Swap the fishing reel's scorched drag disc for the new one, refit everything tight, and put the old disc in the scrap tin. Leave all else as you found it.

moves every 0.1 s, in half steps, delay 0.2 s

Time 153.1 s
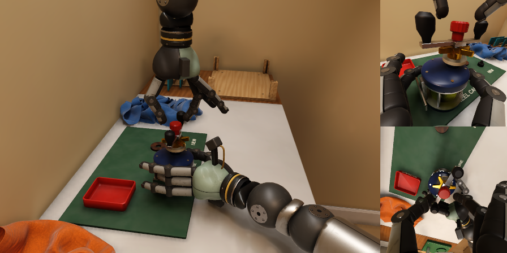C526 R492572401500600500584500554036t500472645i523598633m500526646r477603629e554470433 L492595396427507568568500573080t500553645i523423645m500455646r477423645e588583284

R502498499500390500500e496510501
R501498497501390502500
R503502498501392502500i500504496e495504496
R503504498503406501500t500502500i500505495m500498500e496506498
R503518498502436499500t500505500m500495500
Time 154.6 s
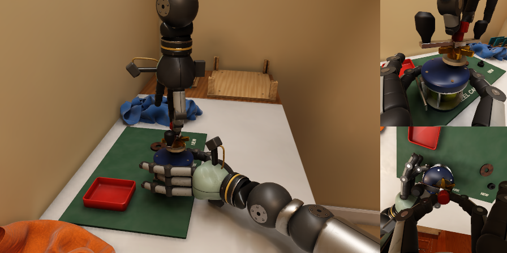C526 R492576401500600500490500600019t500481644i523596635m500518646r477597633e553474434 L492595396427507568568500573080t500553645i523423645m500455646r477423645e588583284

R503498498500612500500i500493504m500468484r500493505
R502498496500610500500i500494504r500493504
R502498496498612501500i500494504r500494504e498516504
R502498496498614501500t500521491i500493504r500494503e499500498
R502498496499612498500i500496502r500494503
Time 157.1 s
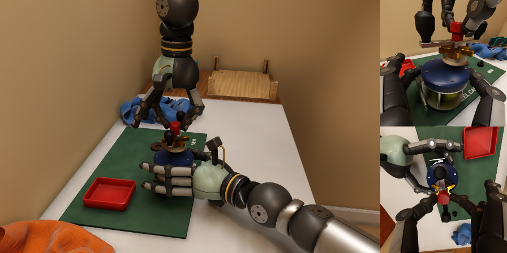C526 R492576401500600500407500537020t500480644i523581644m500518646r477578645e553482437 L492595396427507568569500573080t500553645i523423645m500455646r477423645e588583284

Rt500499500
Rm500501500
R501494497500496500500t500497500m500504500
R502480496500488500500t500495500i500510494m500506500r500511494
R502472496500468500500t500494500i500513492m500505500r500517491e505462492
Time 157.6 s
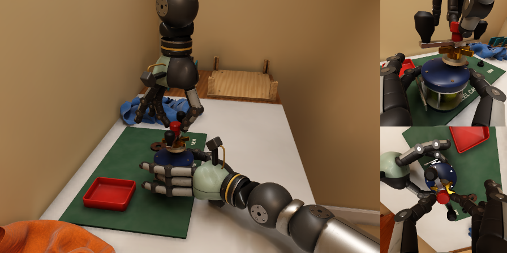C526 R492576401500600500412500548025t500477644i523581644m500521646r477578645e553483437 L492595396427507568568500573080t500553645i523423645m500455646r477423645e588583284

R503478498500432500500i500513491r500515492e503454486
R503490498501402502500t500498500i500512491r500513491e498472487
R502496496501390502500i500510492r500509492e498482489
R501498497501392502500r500508494
R502498499500390500500i500505496
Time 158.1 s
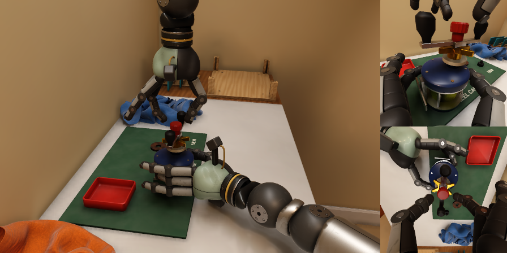C526 R492572401500600500402500482035t500472644i523598633m500525646r477597634e554474435 L492595396427507568569500573080t500553645i523423645m500455646r477423645e588583284

R503498498502390499500r500503498
R502496496501390502500
R502498496501390502500e498494494
R502498499501392502500e496506498
R502498499501390502500
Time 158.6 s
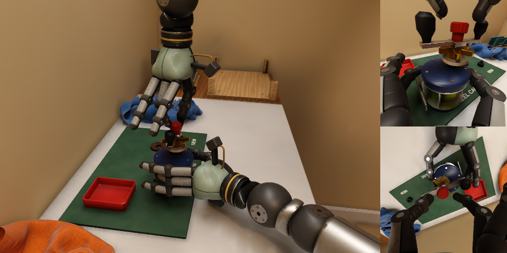C526 R492572401500600499465499406036t500472644i523603629m500525646r477603629e554471434 L492595396427507568568500573080t500553645i523423645m500455646r477423645e588583284

R502498499501388502500e496504498
R502498496503390501500
R503498498503390501500e495506496
R502496496501388502500
R503498498500392500500e497506499
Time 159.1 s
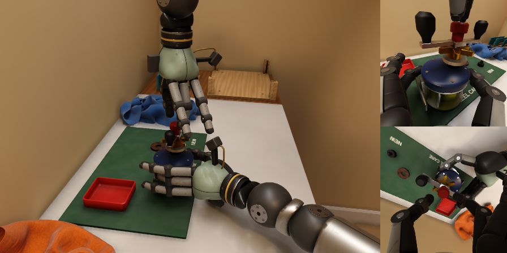C526 R492572401500600500564500423036t500472644i523603629m500525646r477603629e554471434 L492595396427507568568500573080t500553645i523423645m500455646r477423645e588583284

R501498497501390502500
R501500497501392502500e495504496
R502498496503390501500
R503498498503390501500e496504498
R503496498501388502500
